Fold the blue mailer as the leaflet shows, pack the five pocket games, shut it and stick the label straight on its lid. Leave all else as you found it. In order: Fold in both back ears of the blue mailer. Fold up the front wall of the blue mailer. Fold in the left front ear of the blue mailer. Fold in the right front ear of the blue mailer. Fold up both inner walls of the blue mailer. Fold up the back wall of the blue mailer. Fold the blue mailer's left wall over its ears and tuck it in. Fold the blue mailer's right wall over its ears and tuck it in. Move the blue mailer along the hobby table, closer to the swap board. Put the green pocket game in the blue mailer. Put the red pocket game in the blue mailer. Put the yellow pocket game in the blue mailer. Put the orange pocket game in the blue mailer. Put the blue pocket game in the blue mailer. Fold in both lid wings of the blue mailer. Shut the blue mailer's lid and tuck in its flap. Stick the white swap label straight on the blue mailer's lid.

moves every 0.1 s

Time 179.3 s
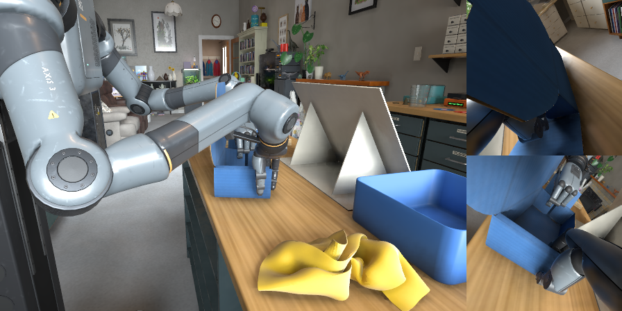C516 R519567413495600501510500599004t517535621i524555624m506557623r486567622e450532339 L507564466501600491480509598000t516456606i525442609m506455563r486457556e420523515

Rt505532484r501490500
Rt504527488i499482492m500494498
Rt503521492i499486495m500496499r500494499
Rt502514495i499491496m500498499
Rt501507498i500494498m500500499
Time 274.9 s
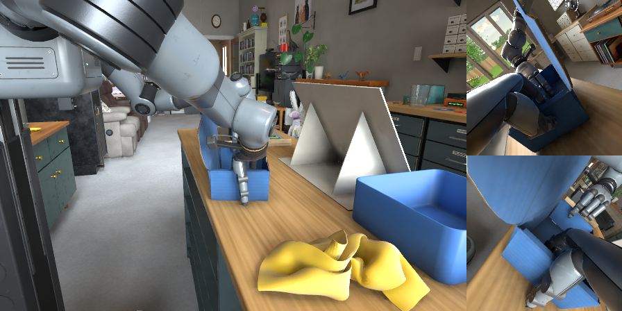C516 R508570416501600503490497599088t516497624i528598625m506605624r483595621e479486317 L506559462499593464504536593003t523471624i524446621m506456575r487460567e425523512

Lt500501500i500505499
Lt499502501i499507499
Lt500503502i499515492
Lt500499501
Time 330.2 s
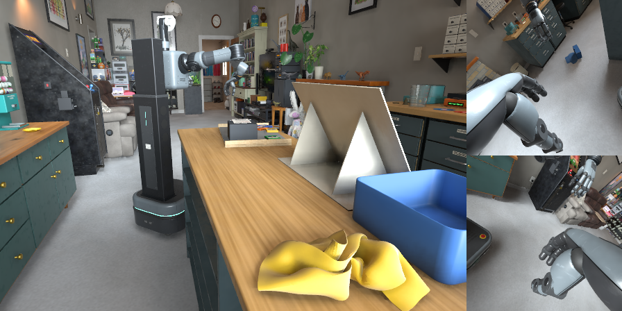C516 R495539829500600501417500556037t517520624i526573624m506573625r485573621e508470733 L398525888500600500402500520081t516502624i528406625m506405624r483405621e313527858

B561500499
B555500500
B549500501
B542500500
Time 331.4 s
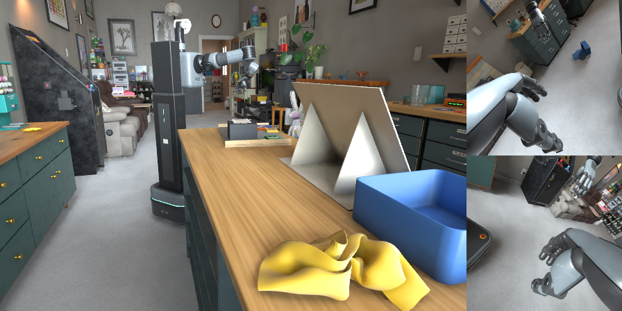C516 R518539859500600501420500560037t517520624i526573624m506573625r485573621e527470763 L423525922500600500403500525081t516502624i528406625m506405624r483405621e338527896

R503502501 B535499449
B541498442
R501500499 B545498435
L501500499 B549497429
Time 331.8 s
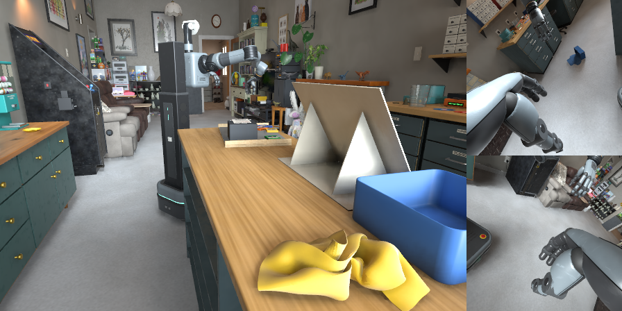C516 R538539851500600501431500573037t517520624i526573624m506573625r485573621e530470755 L456525930500600500409500541081t516502624i528406625m506405624r483405621e366527920

B552497425
L502500500 B553496422
B554496422
B553496424
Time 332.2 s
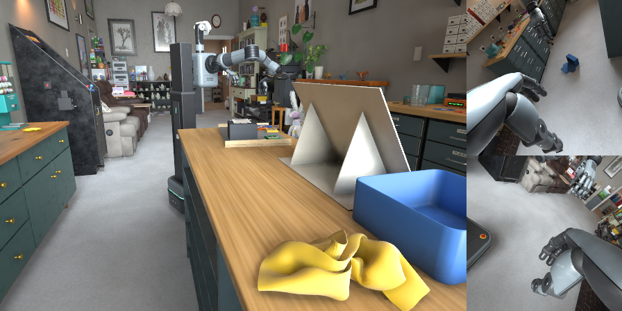C516 R562539836500600500450500587037t517520624i526573624m506573625r485573621e530470744 L500525932500600500421500561081t516502624i528406625m506405624r483405621e411527943

B551496429
B547497432
B543497440
B538498447
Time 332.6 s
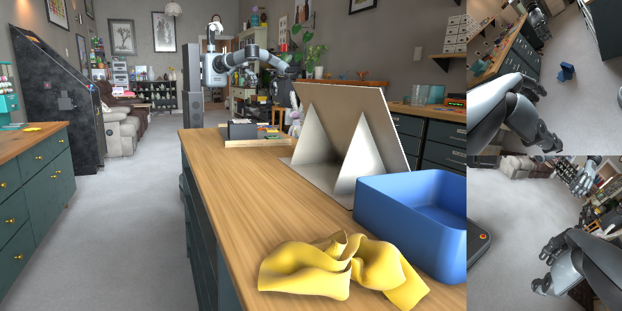C516 R579539818500600501469500595037t517520624i526573624m506573625r485573621e530470735 L540526924499600500436500577081t516502624i528406625m506405624r483405621e454527954

B532498456
L498499500 B525499466
B517499477
R498499501 L497499501 B509499488
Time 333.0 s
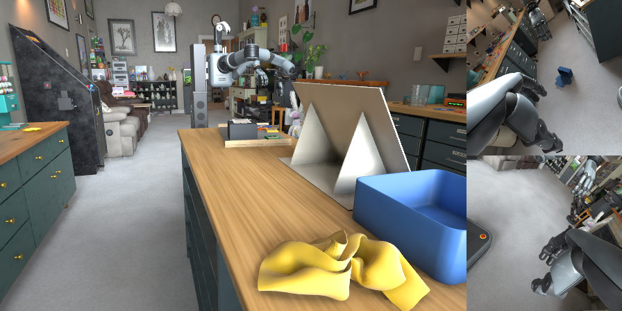C516 R587540808500600501480499598037t517520624i526573624m506573625r485573621e529470730 L559526918499600500444500583081t516502624i528406625m506405624r483405621e478527956

R498499502 B504499496
B506499500
B513499500
B521499500
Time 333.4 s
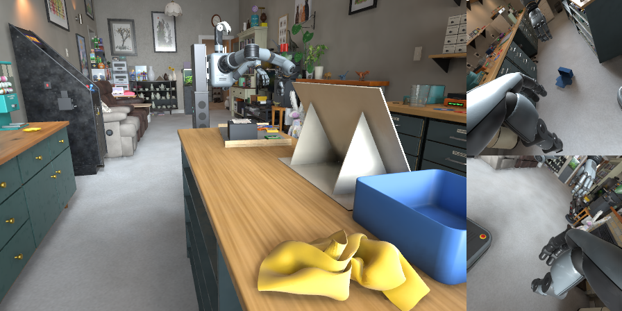C516 R589539807501600501481500598037t517520624i526573624m506573625r485573621e531470731 L562525918500600500445500584081t516502624i528406625m506405624r483405621e482527957

B529499501
B536500503
B542500504
B548500504
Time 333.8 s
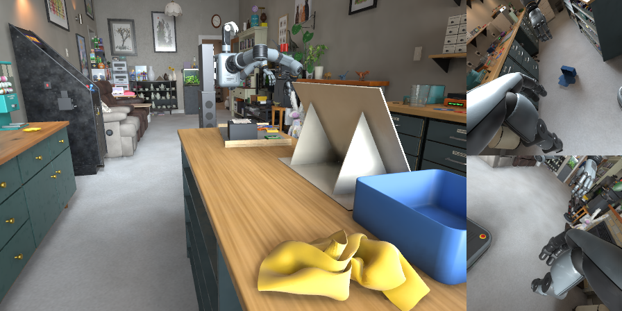C516 R605539811501600501481500598037t517520624i526573624m506573625r485573621e546470734 L578525921500600500445500584081t516502624i528406625m506405624r483405621e497527961

B554500503
B558500503
B562500502
B566500502
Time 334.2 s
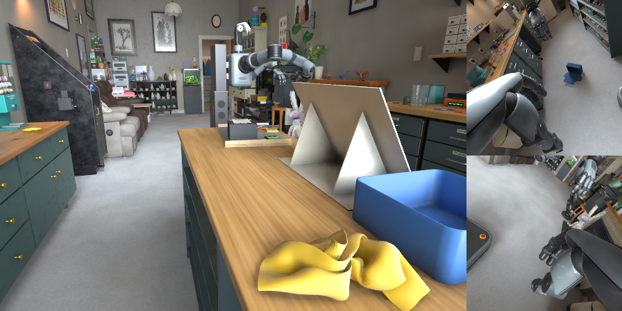C516 R629539817500600501481500598037t517520624i526573624m506573625r485573621e570470741 L602525928500600500445500584081t516502624i528406625m506405624r483405621e521527967

B568500502
B570500502
B571501502
B571501502
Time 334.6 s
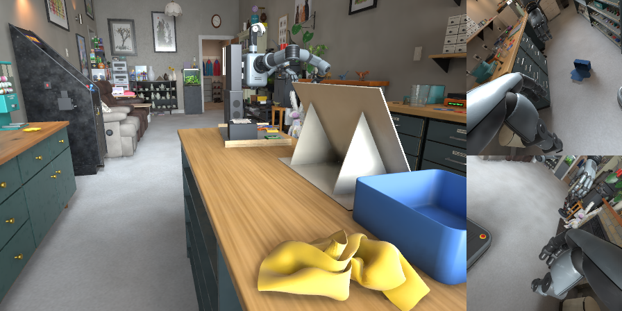C516 R659539825500600501481500598037t517520624i526573624m506573625r485573621e600470749 L632525936500600500445500584081t516502624i528406625m506405624r483405621e551527975

B570501501
B569501499
L499500500 B567500499
B564500499
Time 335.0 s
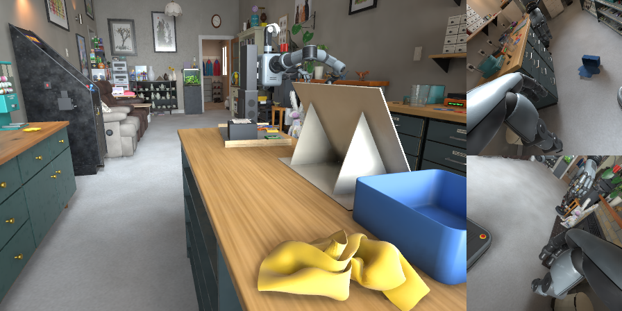C516 R688539834500600500481500598037t517520624i526573624m506573625r485573621e629470757 L661525944500600500445500584081t516502624i528406625m506405624r483405621e580527983

B560500500
B555501500
B550500500
B544500499
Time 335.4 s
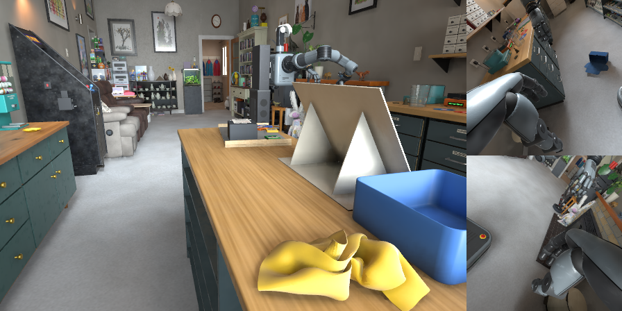C516 R712540840500600500481500598037t517520624i526573624m506573625r485573621e653470763 L685526951499600500445500584081t516502624i528406625m506405624r483405621e603527990

B538500499
B532500500
B525500500
B517500500
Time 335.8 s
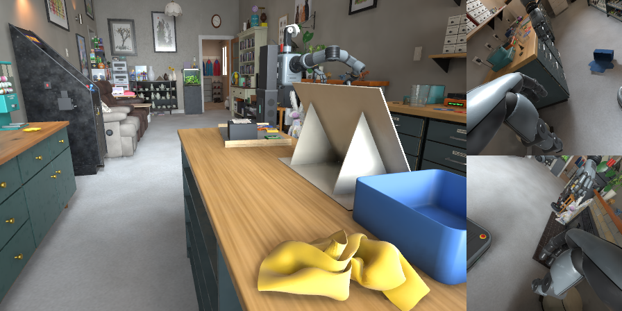C516 R725540844500600500481500598037t517520624i526573624m506573625r485573621e667470767 L698526954499600500445500584081t516502624i528406625m506405624r483405621e617527993

B510500500
B504500498
B501500495
B502500489
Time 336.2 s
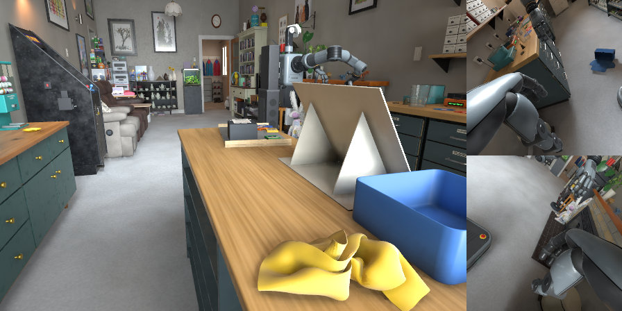C516 R728539844500600500481500598037t517520624i526573624m506573625r485573621e670470768 L701525955500600500445500584081t516502624i528406625m506405624r483405621e620527994

B505500482
B508500476
R501500499 L502500499 B510500471
L501500499 B511500466
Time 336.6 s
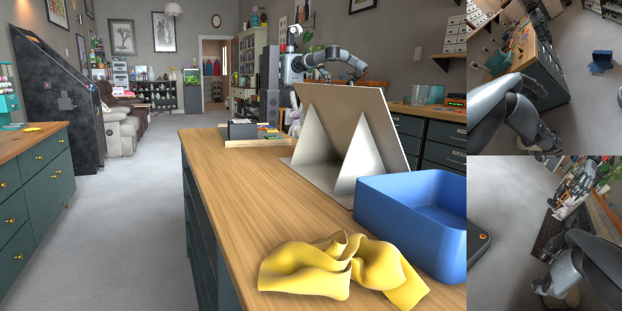C516 R729539837500600500488500599037t517520624i526573624m506573625r485573621e665470764 L709525949500600500451500587081t516502624i528406625m506405624r483405621e631527993

R500500499 B513500461
B515500457
B517500451
B519499446
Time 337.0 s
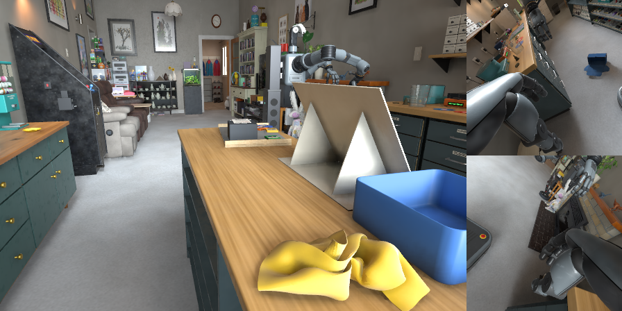C516 R729539821501600500501500600037t517520624i526573624m506573625r485573621e656470758 L724525935500600500463500593081t516502624i528406625m506405624r483405621e652527990

R500500499 L501500499 B520499441
B521499438
B523499434
B524499430
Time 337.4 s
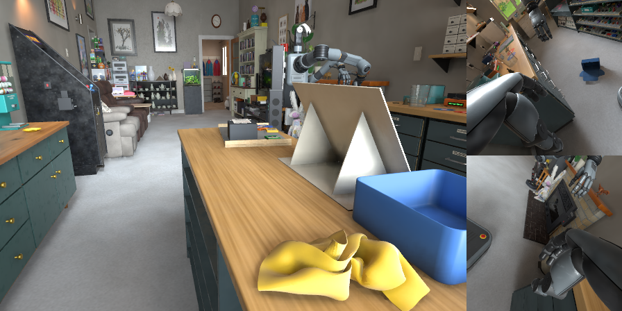C516 R725539800501600500519500598037t517520624i526573624m506573625r485573621e642470751 L741525912500600500481500598081t516502624i528406625m506405624r483405621e681527979

B525498426
L500500499 B527498422
R499500499 B528498420
B528498420
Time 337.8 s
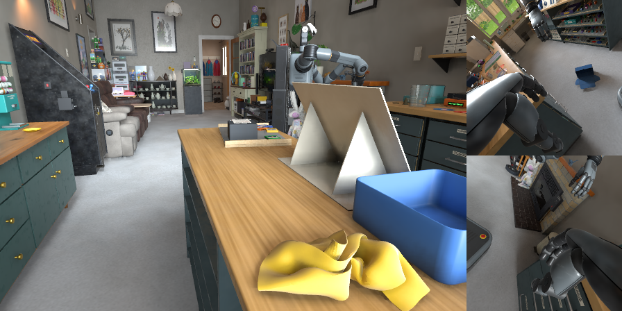C516 R715539775501600500541500591037t517520624i526573624m506573625r485573621e623470747 L757525880500600500504500600081t516502624i528406625m506405624r483405621e714527960

B528498417
B529498416
B529497415
B529497414
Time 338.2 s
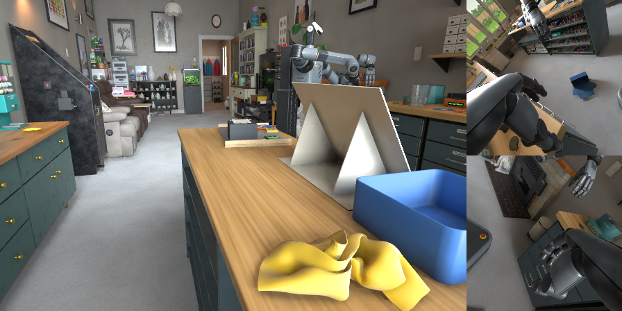C516 R698539751501600500563500578037t517520624i526573624m506573625r485573621e601470747 L765525843499600500529500596081t516502624i528406625m506405624r483405621e743527930

B529497415
B530497417
B529497417
B529497418
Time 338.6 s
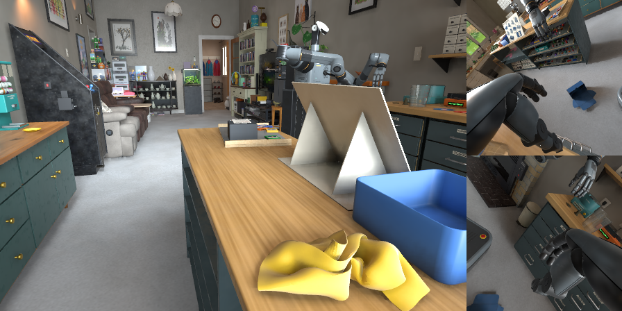C516 R674539732501600500581500558037t517520624i526573624m506573625r485573621e580470753 L763525803500600500553500585081t516502624i528406625m506405624r483405621e765527893

B528497421
B527498423
B526498425
B526498427
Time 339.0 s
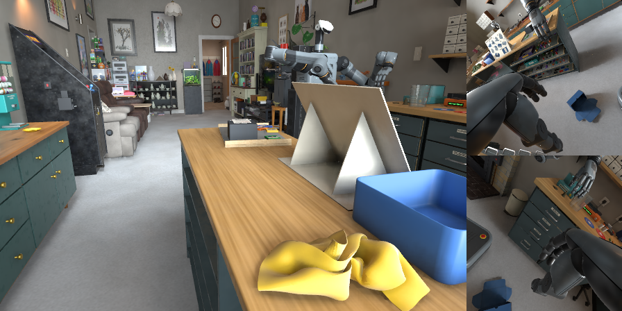C516 R649539720501600500593499537037t517520624i526573624m506573625r485573621e562470763 L752525767500600500572500570081t516502624i528406625m506405624r483405621e775527855

B525498429
B523498433
B522498437
B521498441
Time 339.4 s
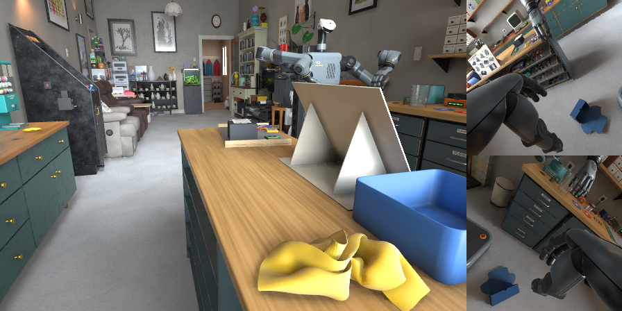C516 R625539715501600500599499517037t517520624i526573624m506573625r485573621e550470776 L736526739500600501585500553081t516502624i528406625m506405624r483405621e777527820

B519498445
R501500500 B517498450
B516498455
B514499460
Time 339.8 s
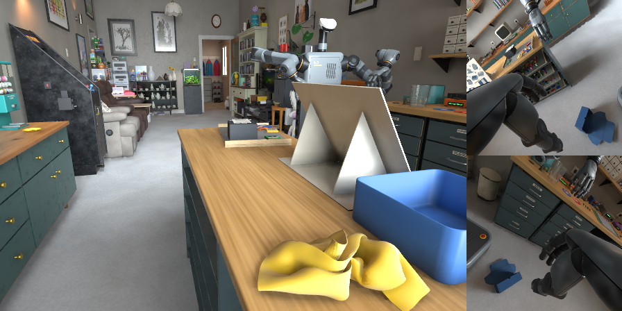C516 R609539714501600500600500503037t517520624i526573624m506573625r485573621e542470786 L722525723500600501591500541081t516502624i528406625m506405624r483405621e773527794

L501500501 B512499465
B510499470
B508499475
B506499480
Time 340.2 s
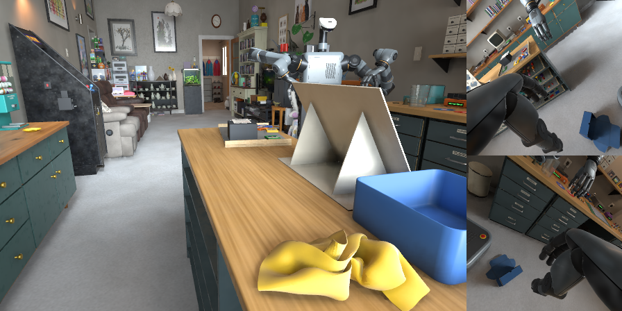C516 R596539715500600500600499492037t517520624i526573624m506573625r485573621e538470793 L710526712500600501595500530081t516502624i528406625m506405624r483405621e770527780

B504499486
R501500500 L501499501 B502499491
hold
R501499500 L501500501
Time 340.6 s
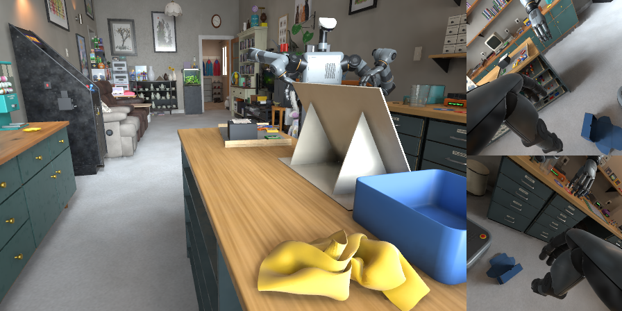C516 R593540716500600500599500489037t517520624i526573624m506573625r485573621e537470795 L707525710500600501596500528081t516502624i528406625m506405624r483405621e768527776

hold
hold
hold
hold
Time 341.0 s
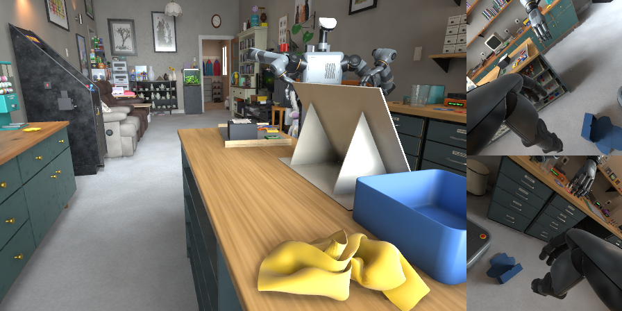C516 R593539716500600499599500489037t517520624i526573624m506573625r485573621e537470795 L707525710500600500596500528081t516502624i528406625m506405624r483405621e768527776

hold
L500514497494504501500t500499500i500501500m500502500r500502500 B500500500
L500529493488508501500t500494500i499507500m500508500r501508500
L501534492486509502500t500490500i499511500m500512500r501512500
